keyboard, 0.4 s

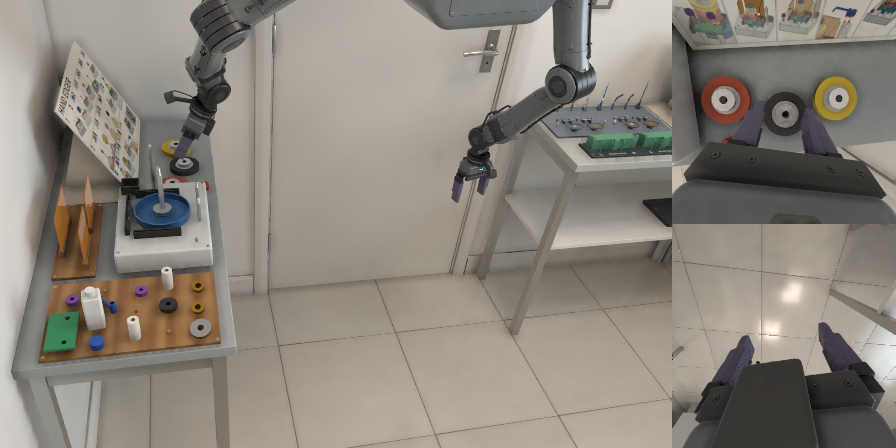R 516 1107 1645, 0 100 0, 87 0 49, 94. L -342 905 1473, -43 90 1, 3 0 100, 52. Base. Camera 1777, 5 61 79, 100 -8 0

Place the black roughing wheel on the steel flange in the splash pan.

L> f5 w6
